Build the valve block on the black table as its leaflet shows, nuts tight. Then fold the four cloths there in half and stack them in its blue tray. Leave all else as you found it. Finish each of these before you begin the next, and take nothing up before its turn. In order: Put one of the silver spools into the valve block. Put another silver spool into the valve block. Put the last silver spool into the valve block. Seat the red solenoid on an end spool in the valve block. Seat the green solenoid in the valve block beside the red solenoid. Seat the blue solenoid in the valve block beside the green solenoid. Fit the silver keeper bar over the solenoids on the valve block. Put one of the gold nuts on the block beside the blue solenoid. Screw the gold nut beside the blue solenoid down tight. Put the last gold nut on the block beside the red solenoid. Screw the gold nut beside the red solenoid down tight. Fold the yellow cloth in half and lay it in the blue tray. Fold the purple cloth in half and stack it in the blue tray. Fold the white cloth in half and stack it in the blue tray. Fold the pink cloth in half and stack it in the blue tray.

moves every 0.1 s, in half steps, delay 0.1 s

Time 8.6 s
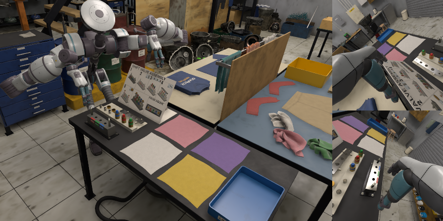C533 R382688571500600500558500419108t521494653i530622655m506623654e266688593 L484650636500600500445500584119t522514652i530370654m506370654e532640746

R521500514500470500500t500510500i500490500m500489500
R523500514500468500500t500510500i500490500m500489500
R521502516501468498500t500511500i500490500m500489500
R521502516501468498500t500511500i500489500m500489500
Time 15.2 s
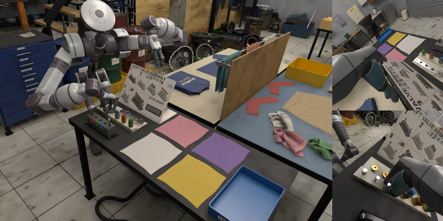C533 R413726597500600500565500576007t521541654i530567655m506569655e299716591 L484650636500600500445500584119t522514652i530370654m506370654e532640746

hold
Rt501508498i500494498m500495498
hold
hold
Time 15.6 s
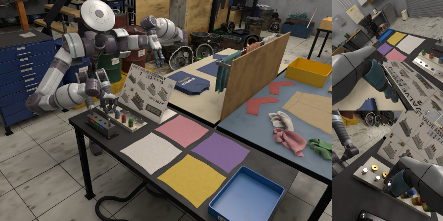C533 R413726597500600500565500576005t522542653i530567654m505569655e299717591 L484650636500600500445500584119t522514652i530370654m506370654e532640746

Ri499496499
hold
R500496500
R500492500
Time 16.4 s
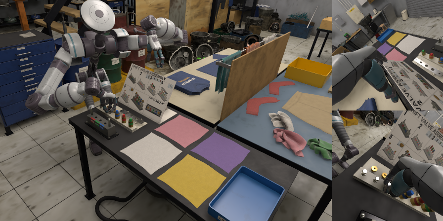C533 R413724597500600500565500576004t522543653i530566654m505568655e300716591 L484650636500600500445500584119t522514652i530370654m506370654e532640746

R500472500
R500474500
R501466496t499507498
R500454494
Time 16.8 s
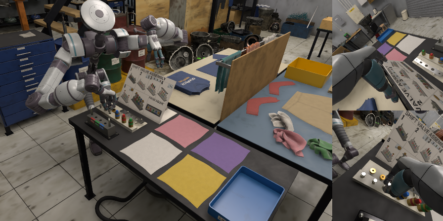C533 R413718597500600500565500576004t522543653i530566654m505568655e301714589 L484650636500600500445500584119t522514652i530370654m506370654e532640746

R501448488
R500452484
R502456469
R503462457
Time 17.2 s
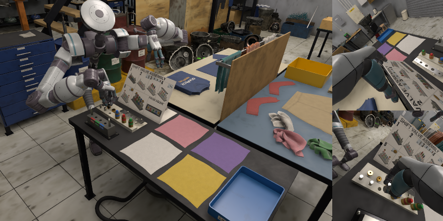C533 R413709594500600500565500576004t521543653i530566654m505568655e304710587 L484650636500600500445500584119t522514652i530370654m506370654e532640746

R503466443
R503470435
R505474429e513462483
R505480427t500509497i500495498m501494498e502446478
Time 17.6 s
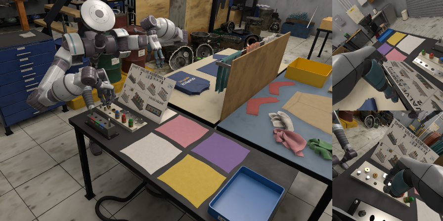C533 R413702584500600501565499576004t521543653i530566654m505568655e308705584 L484650636500600500445500584119t522514652i530370654m506370654e532640746

R503488426t500510497e501452482
R503496428t500511497i500494498
R503502426
R502508424i499495498m501493497
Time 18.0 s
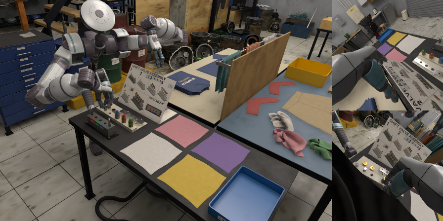C533 R414699569500600501565499576003t521543653i530565654m505568655e309696580 L483650636500600500445500584119t522514652i530370654m506370654e532639746

R503512428498500501500
R504516439
R507522458
R506528477
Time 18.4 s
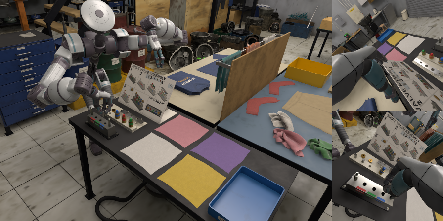C533 R414701555500600501565499576003t521543653i530565654m506568655e314694579 L484650636500600500445500584119t522514652i530370654m506370654e532640746

R506526491
R505520497t499507498i500498499m501494497
R502512501
hold
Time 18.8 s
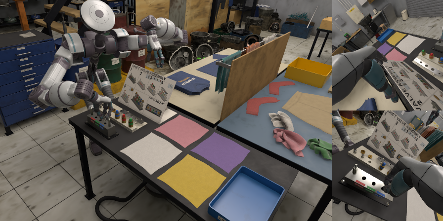C533 R416706551500600500565500576003t521543653i530565654m506568655e315696579 L484650636500600500445500584119t522514652i530370654m506370654e532640746

hold
hold
R500500500
R500502500501500498500
R500506500502500494500
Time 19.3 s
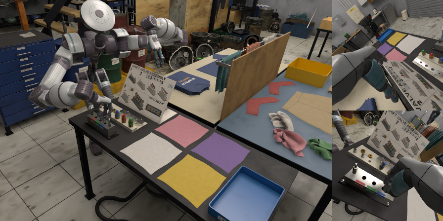C533 R416707552500600500565500576003t521543653i530565654m506569655e315696580 L484650636500600500445500584119t522514652i530370654m506370654e532640746

R500508500504500493500
R500510500504500493500
R500508500503500495500
R500506500
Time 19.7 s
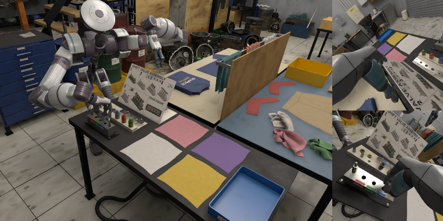C533 R416708552504600502565496576003t521543653i530565654m506569655e314698580 L483650636500600500445500584119t522514652i530370654m506370654e532640746

R500504500
R500506500
R500508500
R500508500
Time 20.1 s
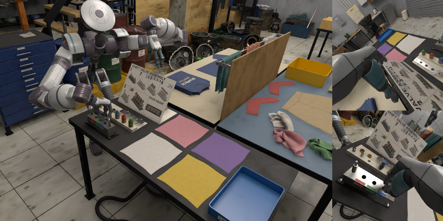C533 R416710552505600503565495576003t521543653i530565654m506569655e313699581 L484650636500600500445500584119t522514652i530370654m506370654e532640746

R500508500
R500508500
R500508500
R500510500
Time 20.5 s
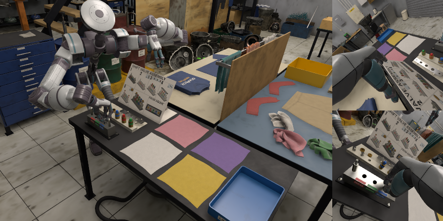C533 R416711552505600502565495576003t521543653i530565654m506569655e313700581 L484650636500600500445500584119t522514652i530370654m506370654e532640746

R500510500
R500510500e496498499
R500510500
R500506500
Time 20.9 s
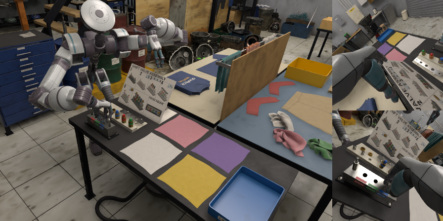C533 R416713551505600503565495576003t521543653i530565654m506569655e313700581 L484650636500600500445500584119t522514652i530370654m506370654e532640746

hold
hold
R500500500t500506499i499498500m500495498
Rt500502500i500499500m500498499
